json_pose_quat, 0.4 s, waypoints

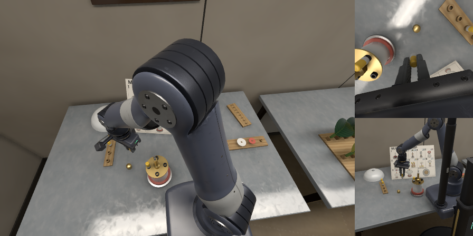R 324 308 155, 0 0 -100, 56 83 0, 14. Base. Head -7 53. Camera 14 146 750, 60 -7 -80, -12 -99 0
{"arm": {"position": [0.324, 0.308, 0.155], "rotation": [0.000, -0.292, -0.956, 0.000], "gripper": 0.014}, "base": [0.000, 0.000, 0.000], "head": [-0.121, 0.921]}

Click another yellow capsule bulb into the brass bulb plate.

{"arm": {"position": [0.290, 0.227, 0.179], "rotation": [0.001, -0.291, -0.957, 0.002], "gripper": 0.000}, "head": [-0.132, 0.908]}
